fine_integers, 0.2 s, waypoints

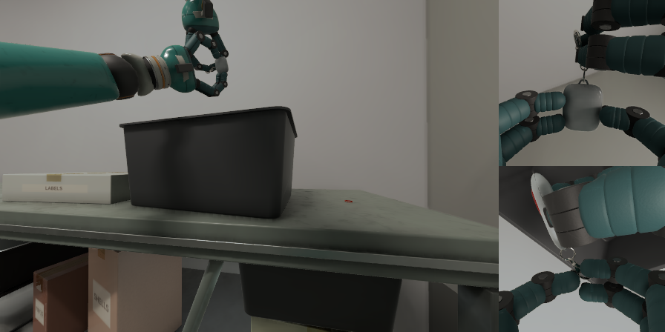R 602 -281 369, 33 -36 -87, 26 92 -29, 0, tips 0 -10 130, 12 7 131, -12 5 129. L 541 -286 361, -6 -90 42, -25 43 87, 29, tips 0 24 129, 12 -22 132, -12 -22 132. Camera 170 -59 101, 76 -65 1, -65 -76 0
60160,-28080,36856,2843,27089,-4763,0,0,-1041,12968,1151,685,13067,-1151,455,12915,54132,-28571,36136,11171,-1991,1908,2902,0,2380,12920,1152,-2230,13179,-1151,-2234,13183

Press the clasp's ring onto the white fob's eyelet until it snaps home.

60084,-28014,36856,2843,27091,-4771,35,0,-739,12759,1151,483,12959,-1152,355,12915,54182,-28569,36132,11173,-1987,1909,1403,0,1333,12388,1151,-1270,12725,-1151,-1173,12635
